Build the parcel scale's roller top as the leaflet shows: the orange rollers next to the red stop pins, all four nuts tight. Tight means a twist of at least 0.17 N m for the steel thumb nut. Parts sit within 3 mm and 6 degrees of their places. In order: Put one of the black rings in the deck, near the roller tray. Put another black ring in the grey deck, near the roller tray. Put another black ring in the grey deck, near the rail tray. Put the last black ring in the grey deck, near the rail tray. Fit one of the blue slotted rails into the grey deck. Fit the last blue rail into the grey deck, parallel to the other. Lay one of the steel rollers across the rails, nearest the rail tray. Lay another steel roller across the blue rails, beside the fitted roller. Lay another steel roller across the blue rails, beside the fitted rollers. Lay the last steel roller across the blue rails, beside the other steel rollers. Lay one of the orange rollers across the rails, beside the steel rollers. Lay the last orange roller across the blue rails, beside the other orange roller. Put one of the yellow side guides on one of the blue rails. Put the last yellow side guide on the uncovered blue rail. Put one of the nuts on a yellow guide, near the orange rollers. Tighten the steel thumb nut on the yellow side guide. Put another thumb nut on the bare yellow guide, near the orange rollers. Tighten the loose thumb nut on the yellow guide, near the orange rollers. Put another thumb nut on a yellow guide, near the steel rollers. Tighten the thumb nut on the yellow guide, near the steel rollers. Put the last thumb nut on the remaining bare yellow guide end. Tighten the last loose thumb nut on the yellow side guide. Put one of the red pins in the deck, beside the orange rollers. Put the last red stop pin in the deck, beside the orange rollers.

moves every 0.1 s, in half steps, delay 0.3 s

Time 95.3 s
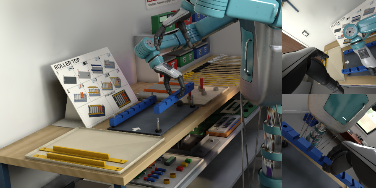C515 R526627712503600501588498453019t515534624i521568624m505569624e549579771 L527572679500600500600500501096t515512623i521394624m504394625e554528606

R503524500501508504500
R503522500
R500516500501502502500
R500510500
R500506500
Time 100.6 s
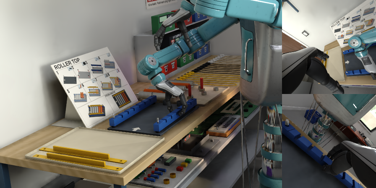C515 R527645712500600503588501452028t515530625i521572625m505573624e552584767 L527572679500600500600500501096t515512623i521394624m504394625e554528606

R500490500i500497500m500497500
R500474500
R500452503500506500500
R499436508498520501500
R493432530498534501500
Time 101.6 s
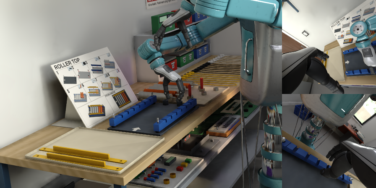C515 R524628720500600502571501430038t515520625i521574625m505574625e554581787 L527572679500600500600500501096t515512623i521394624m504394625e554528606

R471500627498562501500
R471502627500562500500
R469502627500562500500
R469500627500562500500
R471500623498560501500
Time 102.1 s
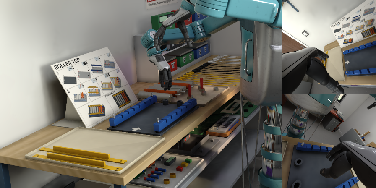C515 R518626749500600501529500404038t515520625i521574625m505574625e566578809 L527572679500600500600500501096t515512623i521394624m504394625e554528606

R472502619501556502500
R474510605501552502500e537478532
R478522587501546502500
R484534562501534502500
R493542533500520500500
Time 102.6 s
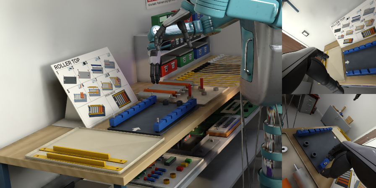C515 R509627785500600500469500405038t515520625i521574625m505574625e583572825 L527572679500600500600500501096t515512623i521394624m504394625e554528606

R498536511500510500500
hold
R500504500
hold
hold
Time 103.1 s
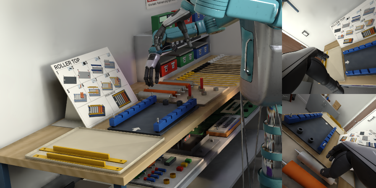C515 R506635796500600500449500414038t515520625i521574625m505574625e585573826 L527572679500600500600500501096t515512623i521394624m504394625e554528606

R502522499500498500500t500502500i500498500m500498500
R505544496t500504499i500499500m500499500
R505556496500498500500t500509498i500496499m500497499
R502552499t500501500i500500501m500499500
R500540500500498500500t500504500i500497500m500498500
R500528500t500496501i500500501m500500501
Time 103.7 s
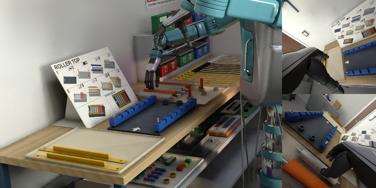C515 R507640796500600500450500414035t515522624i521572625m505572625e585576825 L527572679500600500600500501096t515512623i521394624m504394625e554528606

R500514500
Rt500496500i500501500
hold
hold
hold
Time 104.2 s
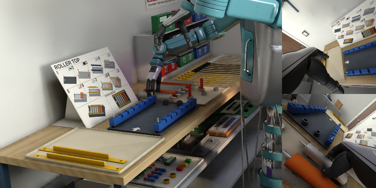C515 R507649796500600500451500413033t515524624i521571626m505571626e584580821 L527572679500600500600500501096t515512623i521394624m504394625e554528606

Rt500504501i500495500m500494500
Rt500504500
Rt500499500i500498500m500499499
Rt501510498i500495499m500497498
Rt502520495i500489497m500493497
Rt502527492i499484495m500490497
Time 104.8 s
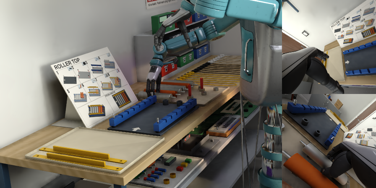C515 R507649796500600500451500413031t515523625i521569626m505569626e584580821 L527572679500600500600500501096t515512623i521394624m504394625e554528606

R500490500i499484495
R500474500t502526492i499483495m500489497
R499452498
R500434500t503526491
R498420491
R496416475498500501500
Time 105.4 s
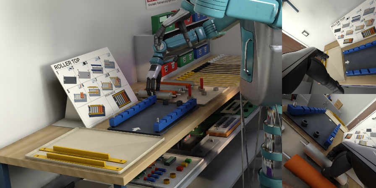C515 R507646796500600500451500413028t515525624i521568625m504568626e584579822 L527572679500600500600500501096t515512623i521394624m504394625e554528606

R491430449497500502500e492476506
R487458420e482492493
R483480402496498501500e470508480
R484494394494498502500
R484496397495500504500
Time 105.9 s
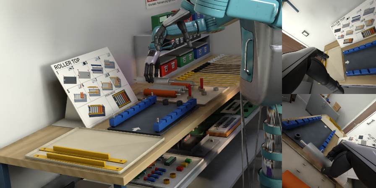C515 R506627788499600499451499413028t516526624i521568625m504568626e585572826 L527572679500600500600500501096t515512623i521394624m504394625e554528606

R486498395495500504500
R483498395
R483498395496500501500
R484498397494500502500
R484498397495498504500t501526491
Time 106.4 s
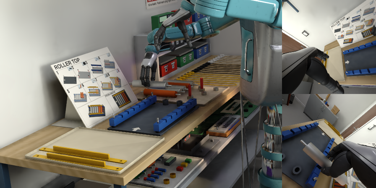C515 R502626761497600495451494413028t516526624i521568625m504568626e577576819 L527572679500600500600500501096t515512623i521394624m504394625e554528606

R484498397495498504500
R486498395e458510442
R484498397497500502500e461508439
R484498397495500504500e463508432
R485500398495500504500
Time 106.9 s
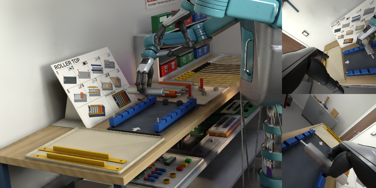C515 R497626733496600491452490413028t515526624i521568625m504568626e566582805 L527572679500600500600500501096t515512623i521394624m504394625e554528606

R486504400497500502500
R487512410497500502500
R489526426497500502500
R494536452497500502500
R497540477
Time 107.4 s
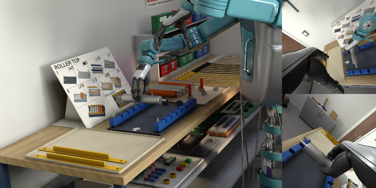C515 R493627706494599489452487413028t515526624i521568625m504568626e556584787 L527572679500600500600500501096t515512623i521394624m504394625e554528606

R500532493
hold
hold
hold
hold
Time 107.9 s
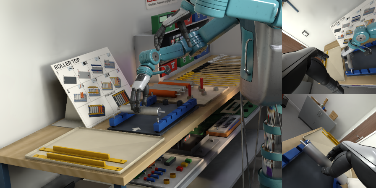C515 R492636697493599487453485413028t515526624i521568625m504568626e555587776 L527572679500600500600500501096t515512623i521394624m504394625e554528606

R500510503501500502500
R500520503
R500522503501498502500
R500518500
R500512500
R500508500
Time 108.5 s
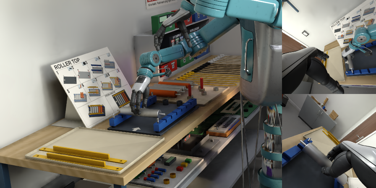C515 R492638697492599488453485413028t515526624i521568625m504568626e556588775 L527572679500600500600500501096t515512623i521394624m504394625e554528606

R500510500
R500514500
R500514500
R500512500
hold
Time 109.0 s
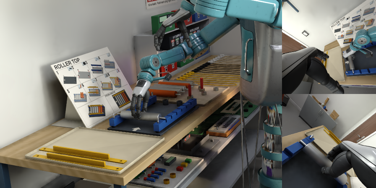C515 R491642698492599488453485413028t515526624i521568625m504568626e556590774 L527572679500600500600500501096t515512623i521394624m504394625e554528606

hold
hold
R501502502t500513497i500491498m500495498
Rt499500500i500499500m500499500
Rt500499500i500501500m500501500
Rt500499500i500501500m500502500
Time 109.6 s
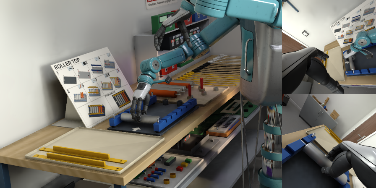C515 R491644697492599488453485413028t515526624i521568625m504569626e557590773 L527572679500600500600500501096t515512623i521394624m504394625e554528606

Rt500499500i500502500m500502500
Rt500498500i500502500m500502500
R500500500
hold
R499488498
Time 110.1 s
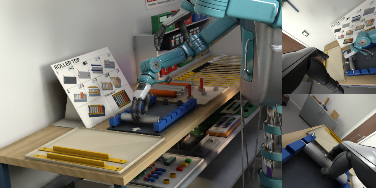C515 R492644698492599488453485413034t515523625i521572626m504572626e557591773 L527572679500600500600500501096t515512623i521394624m504394625e554528606

R499472498i500499500
R500450503500508500500
R503432508500518500500m500499499
R511432532502534499500
R522444566503550498500
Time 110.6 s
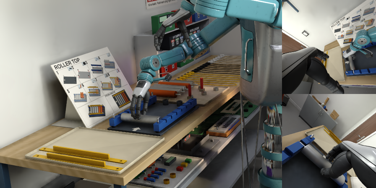C515 R491641698492599488453485413036t515522624i521572626m504572626e556590774 L527572679500600500600500501096t515512623i521394624m504394625e554528606

R530462595500564497500t500501500
R534482615500570497500
R538496622502572496500
R539502624502572496500e556514563
R537502625502574496500
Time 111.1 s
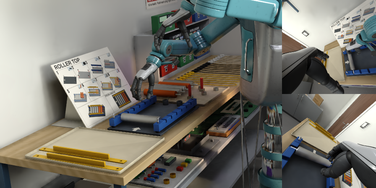C515 R496626713488599493422486439034t515522624i521571626m504571625e561590788 L527572679500600500600500501096t515512623i521394624m504394625e554528606

R539502627501574494500
R539504627501572494500
R539504627501572494500
R537504625499574496500
R537504625499574496500e537490535
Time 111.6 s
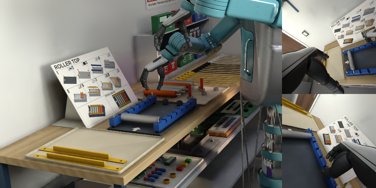C515 R506626746489599500401489500034t515523624i521571626m504571625e576594804 L527572679500600500600500501096t515512623i521394624m504394625e554528606

R539504627501572494500
R539504627498572494500
R539504627498574494500
R540504628499574496500
R540504628498572497500e528482527
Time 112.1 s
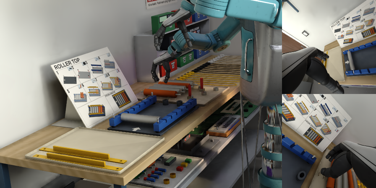C515 R517626783494600504425493566034t515523624i521571626m504571625e589592816 L527572679500600500600500501096t515512623i521394624m504394625e554528606

R540504628496572495500e527480525
R538504629496574495500e522484519
R537502628496574498500e518486514
R537502625497572500500e514486515
R538504619497568500500e508482514
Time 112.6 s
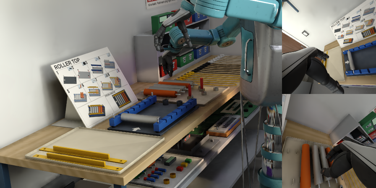C515 R526626813499600503475497597034t515523624i521571626m504571625e596588822 L527572679500600500600500501096t515512623i521394624m504394625e554528606

R535512609499562498500e500484510
R530522593499556498500e494494502
R520534565498542501500
R510542533500524500500
R504536512500510500500
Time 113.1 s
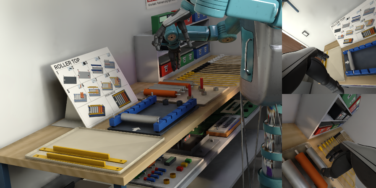C515 R536628846500600500540500592034t515523624i521571626m504571625e599584825 L527572679500600500600500501096t515512623i521394624m504394625e554528606

R500520503
hold
hold
hold
hold
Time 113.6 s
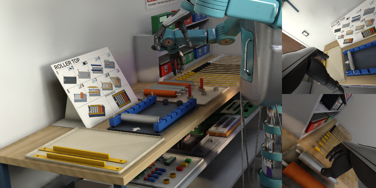C515 R538635850500600500551500586034t515523624i521571626m504571625e598586824 L527572679500600500600500501096t515512623i521394624m504394625e554528606

R504522499
R506546498
R503556498
R502550499
R500538500
R500528500
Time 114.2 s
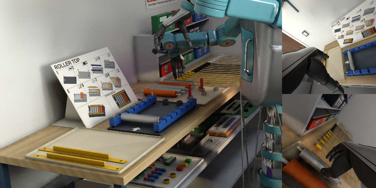C515 R538641850500600500550500586034t515523624i521571626m504571625e598588823 L527572679500600500600500501096t515512623i521394624m504394625e554528606

R500514500
hold
hold
Rt500505500i500494500m500495500
hold
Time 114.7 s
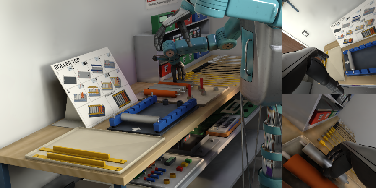C515 R538649850500600500550500586034t515523624i521571626m504571625e598591820 L527572679500600500600500501096t515512623i521394624m504394625e554528606

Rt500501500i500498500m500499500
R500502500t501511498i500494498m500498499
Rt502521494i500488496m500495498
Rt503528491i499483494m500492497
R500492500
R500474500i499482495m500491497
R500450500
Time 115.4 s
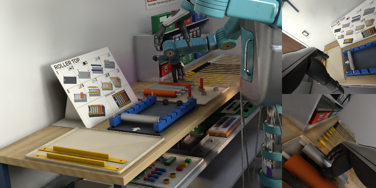C515 R538649850500600500550500586029t515525624i521568625m504569625e598591820 L527572679500600500600500501096t515512623i521394624m504394625e554528606

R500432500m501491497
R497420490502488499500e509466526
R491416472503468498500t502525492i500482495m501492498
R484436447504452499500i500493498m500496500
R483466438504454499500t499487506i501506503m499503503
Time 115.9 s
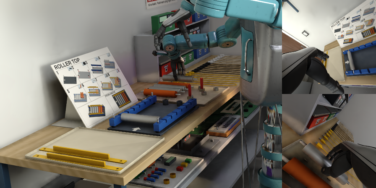C515 R538640850500600500550500586024t515528624i521567625m504567625e598588822 L527572679500600500600500501096t515512623i521394624m504394625e554528606

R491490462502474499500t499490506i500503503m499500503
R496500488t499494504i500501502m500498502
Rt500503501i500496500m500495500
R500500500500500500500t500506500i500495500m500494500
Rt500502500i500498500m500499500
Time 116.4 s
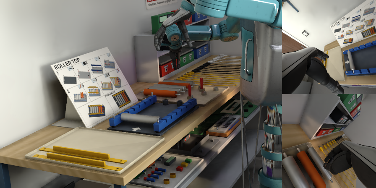C515 R535627839500600504521496598007t515538623i521558625m504561625e602583827 L527572679500600500600500501096t515512623i521394624m504394625e554528606

R505500516500510500500t500491500i500508500m500507500
R511504537497524500500t500484500i500515500m500512500
R515514549496534501500t500484500i500515500m500513500
R515528549496540501500m500509500
R511536537497532502500
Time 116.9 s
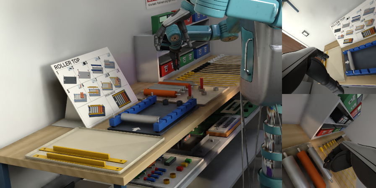C515 R536627840500600503523497597004t515538625i521556625m504558625e601583827 L527572679500600500600500501096t515512623i521394624m504394625e554528606

R505540519498520501500
R502528506
R500512500
hold
hold
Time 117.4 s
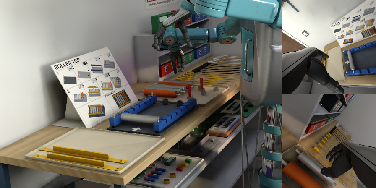C515 R539635850500600499550500587034t515523625i521571625m504571625e599586824 L527572679500600500600500501096t515512623i521394624m504394625e554528606

R500522497
R500546497
R499556498500502500500
R497550500
R499538498
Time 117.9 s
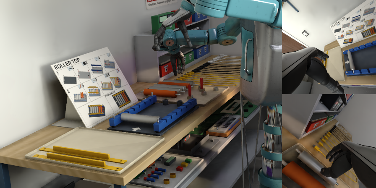C515 R538637850500600500550500587034t515523625i521571625m504571625e599587823 L527572679500600500600500501096t515512623i521394624m504394625e554528606

R502528499
R501514502
hold
hold
hold
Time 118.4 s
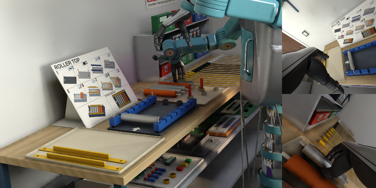C515 R538649850500600500550500586034t515523625i521571625m504571625e598592820 L527572679500600500600500501096t515512623i521394624m504394625e554528606

R500502500t500507500i500495500m500495500
hold
R500502500t500501500i500495500m500495500
Rt501511497i500495498m500497498
Rt502521494i500489497m500494498
Rt503529490i499484495m501492497
hold
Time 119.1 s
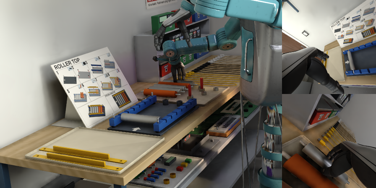C515 R538649850500600500550500586030t515523625i521568626m504568626e598592820 L527572679500600500600500501096t515512623i521394624m504394625e554528606

Ri499483495m500491497
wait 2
R500474500
R500444500500498500500e506476521
R500416500500494500500e509464528
R498406491502484499500e512462529
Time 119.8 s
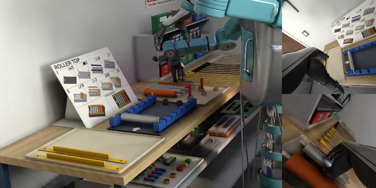C515 R538649850500600500550500586028t515526624i521568625m504569625e598592819 L527572679500600500600500501096t515512623i521394624m504394625e554528606

R488416461503464498500e514468525
R480438427506446498500e513478518
R473468405506436498500e509492508
R470486395506434498500
R469498390504434499500
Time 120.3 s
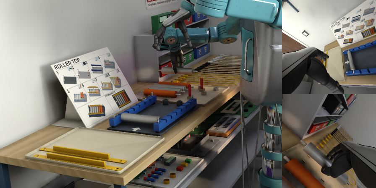C515 R537630847500600501538499592028t515526624i521569625m503569625e600584826 L527572679500600500600500501096t515512623i521394624m504394625e554528606

R468500389504434502500
R469500390504432502500
R469498390504432502500t502526492
R469498393505434504500e482508489
R470500392505434504500e480508487
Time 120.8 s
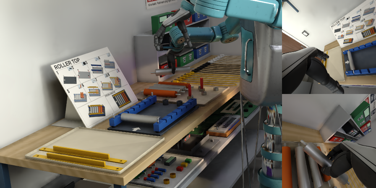C515 R530626820498600507480493598027t515526624i521569625m503569625e600585825 L527572679500600500600500501096t515512623i521394624m504394625e554528606

R470498392504434505500e482510486
R469498390502434506500e481512485
R469500393502434506500
R469500393501434504500
R469498393501434504500
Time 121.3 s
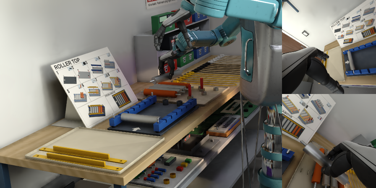C515 R521626789490599509424486564028t515526624i521569625m503569625e595589821 L527572679500600500600500501096t515512623i521394624m504394625e554528606

R469498393500434507500
R470500395499432508500
R470500395498432507500e467498483
R468498396498434507500e457494480
R467496394496434505500e451492475
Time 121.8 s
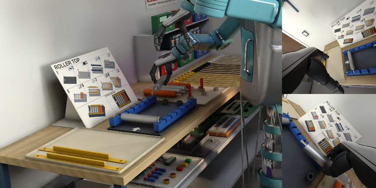C515 R513626763482598504403482515028t515526625i521568625m503569625e590591816 L527572679500600500600500501096t515512623i521394624m504394625e554528606

R467498394496434505500e447490470
R466498395495434506500e441484465
R467502397494434505500
R466506400494434505500
R470518415494442505500
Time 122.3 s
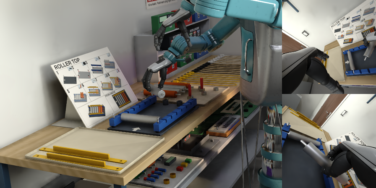C515 R505626735479597491413477457028t515526625i521568625m503569625e578590810 L527572679500600500600500501096t515512623i521394624m504394625e554528606

R475530434494452502500
R484538462496470501500
R491536484497486502500t501526491m501490496
R498524497
R497508500
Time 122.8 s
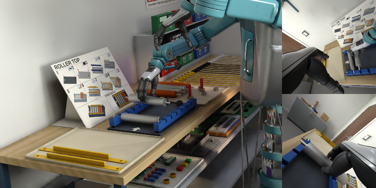C515 R499631710485596477448472419028t515526625i521568625m503569625e562584798 L527572679500600500600500501096t515512623i521394624m504394625e554528606

R499500498499500498500
R500498500
R498498501500500500500
hold
R500504500
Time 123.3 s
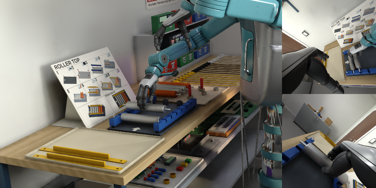C515 R497636708486596474454470416028t514526624i521568625m504569625e560585794 L527572679500600500600500501096t515512623i521394624m504394625e554528606

R501512502499500498500
R501520502
R501520502499500498500
R501516502
R498510501
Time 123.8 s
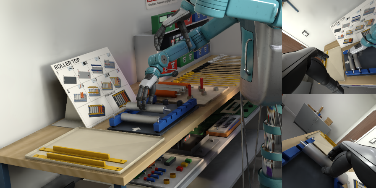C515 R497638708486596474454471416028t514526624i521568625m504569625e561586794 L527572679500600500600500501096t515512623i521394624m504394625e554528606

R500508500
R500510500
R500514500
R500514500
R500510500
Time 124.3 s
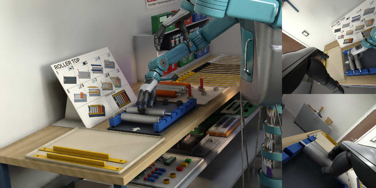C515 R497642708487595473454470416028t514526624i521568625m504569625e561587793 L527572679500600500600500501096t515512623i521394624m504394625e554528606

hold
hold
R501498502
hold
R501500502t501520494i500487496m500493497
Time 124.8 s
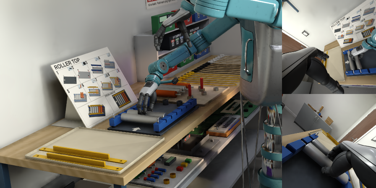C515 R497645708487595473454470416028t515526624i521569625m504569625e562589791 L527572679500600500600500501096t515512623i521394624m504394625e554528606

Rt500507498i500496499m500497499
Rt500499500i500501500m500501500
Rt500499500i500501500
Rt500498500i500501500m500501500
Rt500498500i500502500m500502500
R500496500t500498500
R500482500
R500464500t500498500i500499500m500499500
R500444503t500499500
